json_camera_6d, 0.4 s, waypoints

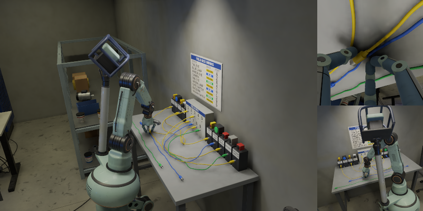R -79 201 2024, -1 82 58, -82 32 -47, 19, tips 0 -33 147, 3 8 145, -9 6 147. Base. Camera 937, -7 -93 -37
{"arm": {"position": [-0.079, 0.201, 2.024], "rotation": [0.569, 0.482, -0.666, -0.822, 0.321, -0.471], "gripper": 0.019, "thumb": [0.000, -0.033, 0.147], "index": [0.003, 0.008, 0.145], "middle": [-0.009, 0.006, 0.147]}, "base": [0.000, 0.000, 0.000]}

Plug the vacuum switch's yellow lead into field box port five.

{"arm": {"position": [-0.081, 0.173, 2.013], "rotation": [0.557, 0.481, -0.677, -0.830, 0.314, -0.461], "gripper": 0.020, "thumb": [0.000, -0.034, 0.147], "index": [0.011, -0.002, 0.146], "middle": [-0.008, 0.005, 0.146]}, "base": [0.000, 0.000, 0.000]}
